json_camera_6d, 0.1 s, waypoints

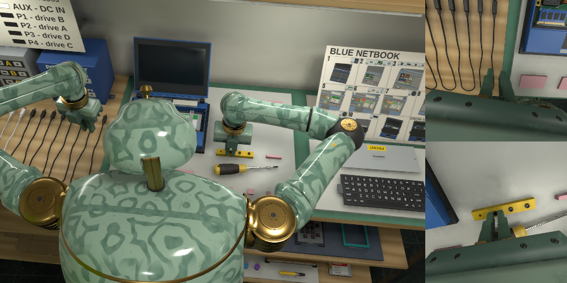R 57 32 1185, -4 60 80, 100 9 -3, 8. L -366 -42 1107, -2 55 83, 97 22 -12, 12. Base. Camera 1842, 3 -60 -80
{"right": {"position": [0.057, 0.032, 1.185], "rotation": [0.091, -0.796, 0.599, 0.995, 0.094, -0.027], "gripper": 0.008}, "left": {"position": [-0.366, -0.042, 1.107], "rotation": [0.250, -0.804, 0.539, 0.968, 0.219, -0.122], "gripper": 0.012}, "base": [0.000, 0.000, 0.000]}

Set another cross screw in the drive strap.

{"right": {"position": [0.055, 0.013, 1.166], "rotation": [0.094, -0.798, 0.596, 0.995, 0.094, -0.031], "gripper": 0.000}, "left": {"position": [-0.366, -0.042, 1.107], "rotation": [0.256, -0.802, 0.540, 0.966, 0.223, -0.126], "gripper": 0.012}, "base": [0.000, 0.000, 0.000]}
